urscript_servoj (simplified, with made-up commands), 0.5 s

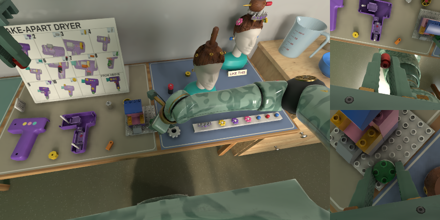R joints 70 30 -95 112 60 -68 56, 431 -9 27, 29 39 -87, 82 -57 1, 31. L joints 120 53 -85 110 157 -132 107, 439 245 355, 0 0 -100, -3 -100 0, 14. Torso joints 285. Base. Head -9 57. Camera 155 -11 546, 53 -8 -84, -15 -99 0
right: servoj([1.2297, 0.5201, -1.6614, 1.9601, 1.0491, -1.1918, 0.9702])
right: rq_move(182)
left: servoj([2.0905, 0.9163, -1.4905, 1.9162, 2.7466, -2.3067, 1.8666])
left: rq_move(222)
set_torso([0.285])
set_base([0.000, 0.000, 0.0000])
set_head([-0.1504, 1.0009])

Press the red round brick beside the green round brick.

right: servoj([1.2384, 0.5157, -1.6625, 1.9545, 1.0771, -1.2015, 0.9671])
right: rq_move(207)
left: servoj([2.0940, 0.9162, -1.4911, 1.9157, 2.7499, -2.3084, 1.8678])
left: rq_move(254)
set_base([0.000, 0.000, 0.0004])
